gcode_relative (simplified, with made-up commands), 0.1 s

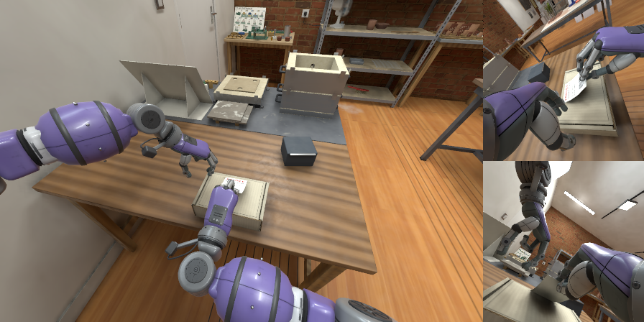R 468 132 873, 83 1 -56, 56 -8 83, 0, tips 15 40 123, 24 50 125, 6 52 125, -10 42 56. L 515 239 870, -3 6 -100, -49 87 7, 47, tips 15 -16 124, 24 -78 125, 6 -78 125, -10 -40 66. Base. Head 14 45. Camera 168 19 1308, 69 17 -71, 23 -97 0

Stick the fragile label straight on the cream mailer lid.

T1 G91 G1 X-1.1 Y0.3 Z-7.5 A0.2 B2.1 C0.2 S0.0
T2 G91 G1 X-2.1 Y-12.9 Z-3.4 A0.0 B0.0 C0.0 S47.4
